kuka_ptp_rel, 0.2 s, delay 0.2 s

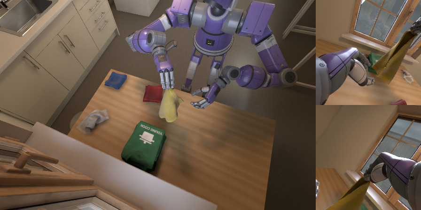R joints 88 46 -38 122 52 -58 31, 552 -73 1212, 53 37 -77, 63 43 64, 0, tips 15 41 125, 22 51 126, 3 51 126, -13 47 122. L joints 68 51 -55 136 21 -59 116, 483 30 1040, 27 -78 -56, -96 -29 -5, 40, tips 15 -19 124, 21 -74 126, 4 -74 125, -12 -75 121. Torso joints 442. Base. Camera 908 73 1816, -37 -24 -90, -39 92 -8

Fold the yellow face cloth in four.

R: PTP_REL {A1 0.08, A2 -0.01, A3 0.01, A4 -0.01, A5 0.04, A6 -0.04, A7 0.00}
L: PTP_REL {A1 -0.01, A2 -2.97, A3 -1.31, A4 -1.82, A5 -2.40, A6 -0.86, A7 0.45}
L: GRIP(40.1)
